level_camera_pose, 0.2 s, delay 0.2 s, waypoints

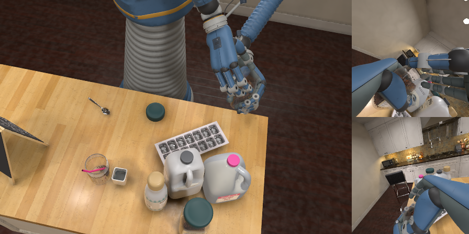R 327 954 755, 68 71 -18, -25 0 -97, 93, tips 26 16 198, 37 134 200, 7 134 200, -22 134 194. L 297 1053 708, -59 14 -80, -80 2 60, 20, tips 27 -49 196, 37 -101 197, 8 -89 198, -22 -100 193. Camera 1246, 4 86 51, 100 -5 0
R582738439568571482475500403093t500500500i500500500m500500500r500500500 L574763427441514420420502560020t500500500i500500500m500500500r500500500

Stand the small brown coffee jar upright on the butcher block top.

R582739439568571482475500403079t500507500i500492500m500492500r500492500 L574763427441515420420502560005t503476493i499512497m500506497r500502500
